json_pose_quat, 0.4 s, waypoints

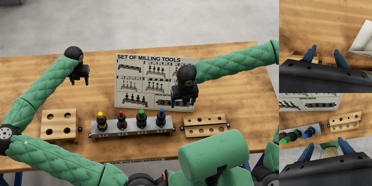R 498 33 1057, 0 0 -100, 8 -100 0, 80. L 723 517 952, 0 0 -100, -8 -100 0, 59. Base. Camera -387 272 2426, 57 -3 -82, -5 -100 0
{"right": {"position": [0.498, 0.033, 1.057], "rotation": [0.000, -0.999, -0.040, -0.001], "gripper": 0.080}, "left": {"position": [0.723, 0.517, 0.952], "rotation": [0.001, 0.999, -0.043, 0.002], "gripper": 0.059}, "base": [0.000, 0.000, 0.000]}

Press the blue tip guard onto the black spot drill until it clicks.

{"done": true}
